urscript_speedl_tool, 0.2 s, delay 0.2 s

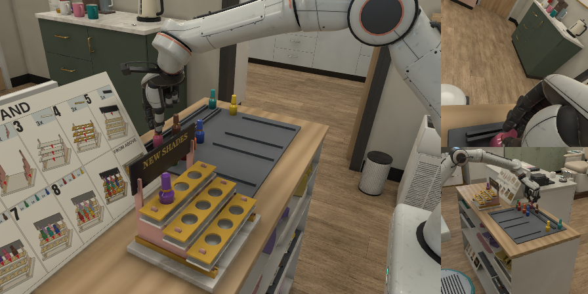R -164 429 886, 0 100 0, -41 0 91, 7, tips 21 51 176, 34 78 178, 8 80 178, -14 57 85, -30 57 77. Base. Camera 509, 2 49 87, 100 -4 0

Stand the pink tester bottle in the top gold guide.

speedl(in_tool([-0.015, -0.043, -0.186, 0.00, 0.00, 0.00]), a=5)
rq_move(255)
set_thumb([0.000, 0.000, 0.000])
set_index([-0.001, -0.005, 0.000])
set_middle([0.000, 0.000, 0.000])
set_ring([0.001, 0.006, -0.005])
set_little([-0.001, 0.003, -0.008])
set_base([0.000, 0.000, 0.00])
